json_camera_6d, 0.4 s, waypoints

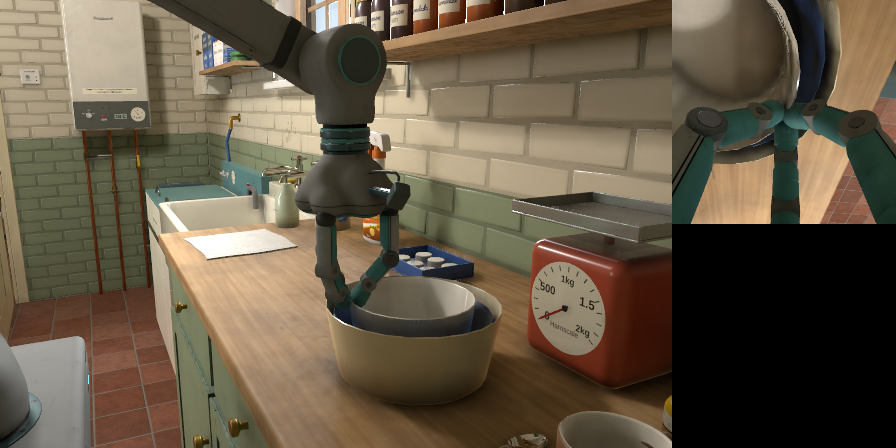R 16 90 693, 2 98 22, -100 3 -2, 0, tips 0 -10 178, 6 6 177, -6 6 177. Camera 336, -1 -98 -21
{"arm": {"position": [0.016, 0.090, 0.693], "rotation": [0.030, 0.215, -0.976, -0.999, 0.031, -0.024], "gripper": 0.000, "thumb": [0.000, -0.010, 0.178], "index": [0.006, 0.006, 0.177], "middle": [-0.006, 0.006, 0.177]}}

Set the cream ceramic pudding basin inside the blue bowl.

{"arm": {"position": [0.015, 0.093, 0.693], "rotation": [0.030, 0.213, -0.977, -0.999, 0.028, -0.024], "gripper": 0.007, "thumb": [0.000, -0.014, 0.178], "index": [0.010, 0.009, 0.179], "middle": [-0.009, 0.008, 0.177]}}
